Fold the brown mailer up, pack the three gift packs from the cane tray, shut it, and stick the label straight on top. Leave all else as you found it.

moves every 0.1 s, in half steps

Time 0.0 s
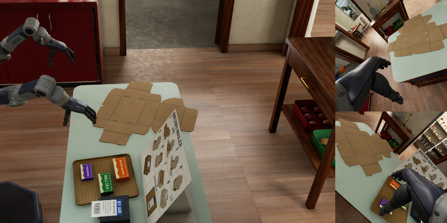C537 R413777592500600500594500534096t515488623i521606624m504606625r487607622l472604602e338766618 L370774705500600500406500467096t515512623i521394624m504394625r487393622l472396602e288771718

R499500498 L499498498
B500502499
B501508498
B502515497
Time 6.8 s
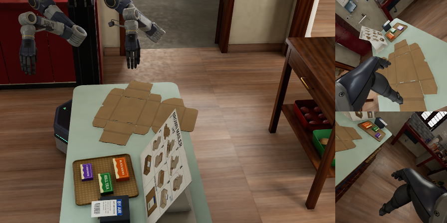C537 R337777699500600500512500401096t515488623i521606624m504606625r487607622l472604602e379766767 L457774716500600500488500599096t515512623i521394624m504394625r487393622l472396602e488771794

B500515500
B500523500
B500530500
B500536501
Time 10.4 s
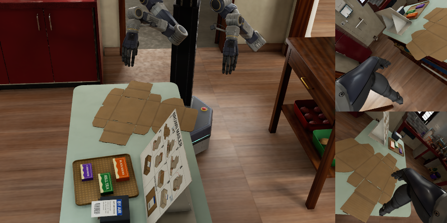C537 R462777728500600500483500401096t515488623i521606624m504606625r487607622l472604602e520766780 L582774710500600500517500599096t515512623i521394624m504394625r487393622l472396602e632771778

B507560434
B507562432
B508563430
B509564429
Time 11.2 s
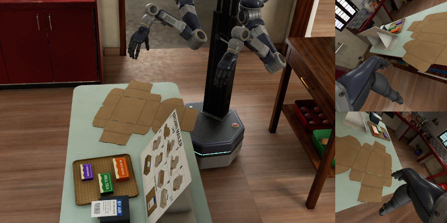C537 R472777745500600500443500418096t515488623i521606624m504606625r487607622l472604602e547766768 L573774678500600500557500582096t515512623i521394624m504394625r487393622l472396602e647771719

B507558436
B506554440
B506550444
B505546449
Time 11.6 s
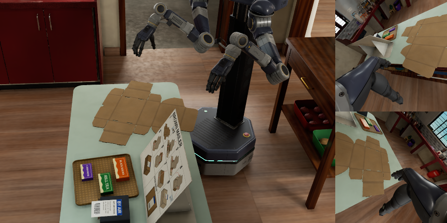C537 R478777750500600500429500430096t515488623i521606624m504606625r487607622l472604602e556766759 L565774666500600500571500570096t515512623i521394624m504394625r487393622l472396602e645771692

B504541455
B503535461
B503529468
B502523475
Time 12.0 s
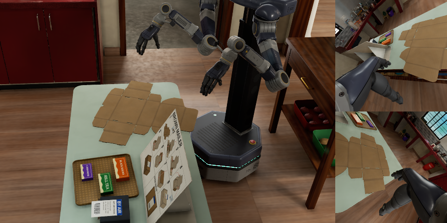C537 R483777753500600500421500438096t515488623i521606624m504606625r487607622l472604602e561766752 L559774659500600500579500562096t515512623i521394624m504394625r487393622l472396602e641771674

B501517481
B500510488
B501505496
B503508499
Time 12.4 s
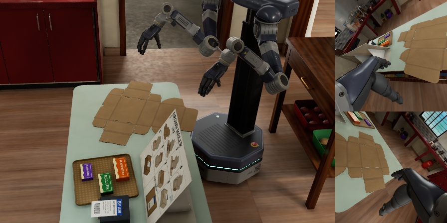C537 R484777753500600500420500440096t515488623i521606624m504606625r487607622l472604602e563766750 L558774658500600500580500559096t515512623i521394624m504394625r487393622l472396602e640771669

B508519498
B513532497
B517543496
B520551495
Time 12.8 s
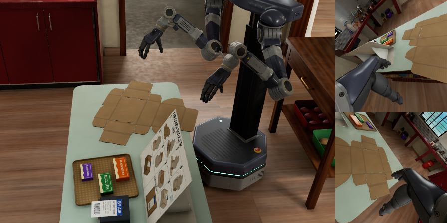C537 R487777739500600500419500441096t515488623i521606624m504606625r487607622l472604602e566766737 L560774642500600500581500559096t515512623i521394624m504394625r487393622l472396602e642771655

B522554495
B522554495
B521550495
B518544495
